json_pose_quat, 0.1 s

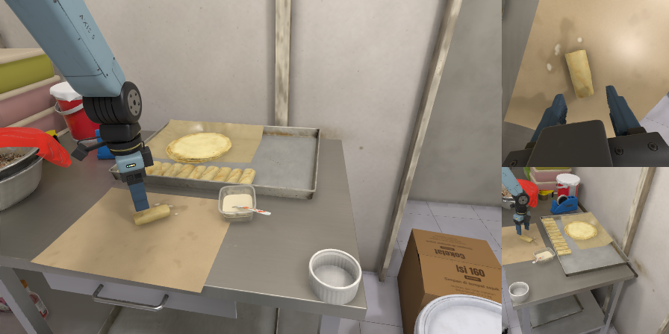R 561 -291 75, 0 0 -100, -99 14 0, 58. Camera -57 -202 471, 73 -47 -50, -56 -83 -4
{"arm": {"position": [0.561, -0.291, 0.075], "rotation": [0.001, -0.656, 0.755, 0.000], "gripper": 0.058}}

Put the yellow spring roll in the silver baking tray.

{"arm": {"position": [0.561, -0.295, 0.066]}}
